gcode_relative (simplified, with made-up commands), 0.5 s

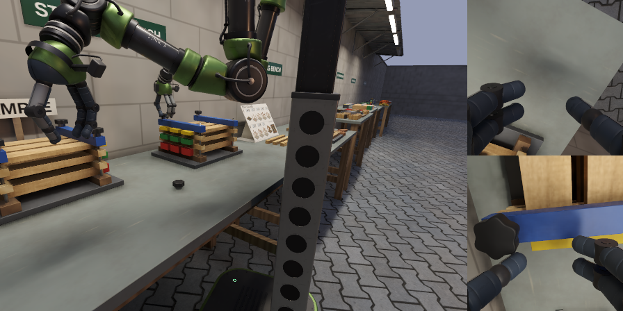R 543 -172 211, 0 -1 -100, -96 29 0, 41, tips 0 -25 144, 12 33 146, -12 33 147. L 295 479 258, 0 0 -100, -9 100 0, 37, tips 0 28 145, 12 -26 146, -12 -27 147. Base. Camera -138 798 354, 31 -91 -28, -94 -34 4

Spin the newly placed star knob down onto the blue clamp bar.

T1 G91 G1 X-16.3 Y-39.7 Z-1.4 A0.0 B0.0 C0.0 S52.7
T1 M100 (thumb) 0.0 -6.9 0.8
T2 G91 G1 X0.5 Y-1.2 Z0.4 A0.0 B0.0 C0.0 S37.5
M100 (base) 0.5 0.0 0.0
